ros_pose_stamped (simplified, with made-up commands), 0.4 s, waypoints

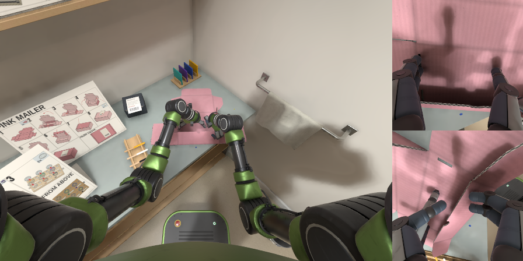R 570 -85 41, 16 10 -98, -82 -54 -18, 37, tips 0 -28 130, 12 27 131, -12 26 130. L 616 25 17, 19 2 -98, 3 -100 -2, 126, tips 0 75 146, 12 -74 147, -12 -74 147. Base. Head 0 58. Camera 95 1 801, 53 0 -85, 0 -100 0
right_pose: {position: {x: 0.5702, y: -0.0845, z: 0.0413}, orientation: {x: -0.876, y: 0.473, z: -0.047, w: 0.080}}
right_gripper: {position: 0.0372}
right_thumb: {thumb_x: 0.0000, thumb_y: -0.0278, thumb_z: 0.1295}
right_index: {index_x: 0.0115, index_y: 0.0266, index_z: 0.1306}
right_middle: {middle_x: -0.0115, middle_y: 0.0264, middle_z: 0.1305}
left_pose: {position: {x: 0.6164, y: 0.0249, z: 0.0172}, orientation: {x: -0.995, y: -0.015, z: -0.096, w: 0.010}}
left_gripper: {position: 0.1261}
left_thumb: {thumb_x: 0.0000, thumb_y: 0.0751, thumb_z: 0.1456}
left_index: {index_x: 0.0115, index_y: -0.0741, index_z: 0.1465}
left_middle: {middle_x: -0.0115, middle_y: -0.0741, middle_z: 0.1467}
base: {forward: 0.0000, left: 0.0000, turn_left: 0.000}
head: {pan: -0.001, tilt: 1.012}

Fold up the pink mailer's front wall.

right_pose: {position: {x: 0.5594, y: -0.0863, z: 0.0457}, orientation: {x: -0.882, y: 0.461, z: -0.045, w: 0.084}}
right_gripper: {position: 0.0365}
right_thumb: {thumb_x: 0.0000, thumb_y: -0.0274, thumb_z: 0.1288}
right_index: {index_x: 0.0115, index_y: 0.0264, index_z: 0.1361}
right_middle: {middle_x: -0.0115, middle_y: 0.0261, middle_z: 0.1304}
left_pose: {position: {x: 0.6124, y: 0.0274, z: 0.0040}, orientation: {x: -0.996, y: -0.007, z: -0.088, w: 0.028}}
left_gripper: {position: 0.1180}
left_thumb: {thumb_x: 0.0000, thumb_y: 0.0538, thumb_z: 0.1524}
left_middle: {middle_x: -0.0115, middle_y: -0.0554, middle_z: 0.1516}
base: {forward: 0.0000, left: 0.0001, turn_left: 0.001}
